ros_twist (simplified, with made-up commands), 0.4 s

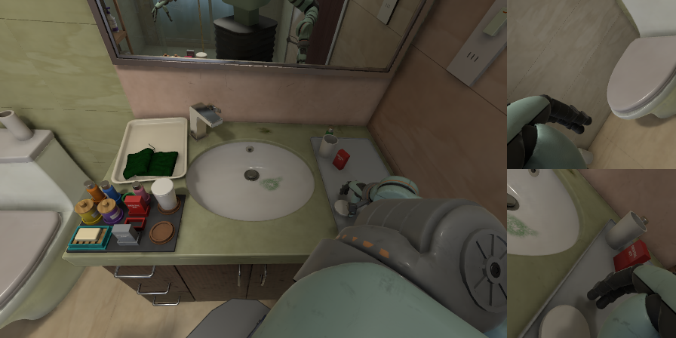R 118 -551 44, 0 0 -100, 68 -73 0, 68, tips 13 -1 105, 18 79 105, 3 80 105. L 398 328 138, 0 0 -100, -87 -50 0, 81, tips 13 10 103, 18 -89 104, 3 -90 105. Base. Head -46 45. Camera 94 -59 601, 42 -51 -75, -72 -69 7

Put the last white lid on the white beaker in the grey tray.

right_twist: {linear: {x: -0.001, y: 0.001, z: -0.031}, angular: {x: -0.01, y: 0.02, z: 0.00}}
right_gripper: {position: 0.068}
right_thumb: {thumb_x: 0.000, thumb_y: 0.000, thumb_z: 0.000}
right_index: {index_x: 0.000, index_y: 0.000, index_z: 0.000}
right_middle: {middle_x: 0.000, middle_y: 0.000, middle_z: 0.000}
left_twist: {linear: {x: 0.000, y: 0.000, z: 0.000}, angular: {x: 0.00, y: 0.00, z: 0.00}}
left_gripper: {position: 0.081}
left_thumb: {thumb_x: 0.000, thumb_y: 0.000, thumb_z: 0.000}
left_index: {index_x: 0.000, index_y: 0.000, index_z: 0.000}
left_middle: {middle_x: 0.000, middle_y: 0.000, middle_z: 0.000}
cmd_vel: {linear: {x: 0.000, y: 0.000}, angular: {z: 0.000}}
head: {pan: 0.00, tilt: 0.00}
